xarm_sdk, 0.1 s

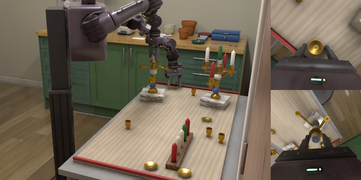R 427 129 275, 0 0 -100, -43 90 0, 46. L 605 274 27, 4 -26 -96, -99 -16 0, 68. Base. Camera 31 -1648 729, 15 93 -34, 99 -16 1
right.set_servo_cartesian([426.9, 129.2, 274.8, -179.9, 0.0, -154.6])
right.set_gripper_position(357)
left.set_servo_cartesian([604.7, 273.9, 27.3, 179.8, -15.2, -81.0])
left.set_gripper_position(525)
base.move(0.0, 0.0, 0.0)

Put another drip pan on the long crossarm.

right.set_servo_cartesian([426.7, 129.3, 274.9, -179.9, 0.0, -154.6])
left.set_servo_cartesian([604.6, 274.0, 27.4, 179.8, -15.2, -81.0])
left.set_gripper_position(369)
base.move(0.0, 0.1, 0.0)
